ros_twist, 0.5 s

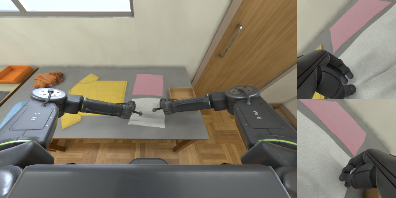R 505 -97 810, 4 0 -100, 100 0 4, 0, tips 12 50 99, 19 42 101, 3 39 100, -11 51 102, -23 52 92. L 481 109 811, 4 0 -100, -100 0 -4, 11, tips 12 -28 104, 19 -51 106, 3 -50 105, -11 -51 102, -23 -52 92. Base. Head 0 54. Camera 127 0 1446, 58 0 -82, 0 -100 0

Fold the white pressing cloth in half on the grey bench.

right_twist: {linear: {x: -0.010, y: -0.003, z: 0.008}, angular: {x: 0.00, y: 0.00, z: 0.00}}
right_gripper: {position: 0.018}
right_thumb: {thumb_x: -0.004, thumb_y: 0.003, thumb_z: -0.002}
right_index: {index_x: 0.002, index_y: -0.005, index_z: -0.001}
right_middle: {middle_x: 0.001, middle_y: 0.003, middle_z: 0.000}
right_ring: {ring_x: 0.000, ring_y: -0.003, ring_z: 0.000}
right_little: {little_x: 0.000, little_y: -0.002, little_z: 0.000}
left_twist: {linear: {x: 0.000, y: -0.001, z: 0.007}, angular: {x: 0.00, y: 0.02, z: 0.00}}
left_gripper: {position: 0.025}
left_thumb: {thumb_x: 0.001, thumb_y: 0.003, thumb_z: 0.001}
left_index: {index_x: -0.002, index_y: -0.003, index_z: 0.000}
left_middle: {middle_x: 0.000, middle_y: -0.005, middle_z: 0.000}
left_ring: {ring_x: 0.000, ring_y: -0.004, ring_z: 0.000}
left_little: {little_x: 0.000, little_y: -0.005, little_z: 0.000}
cmd_vel: {linear: {x: 0.000, y: 0.000}, angular: {z: 0.000}}
head: {pan: 0.00, tilt: 0.00}
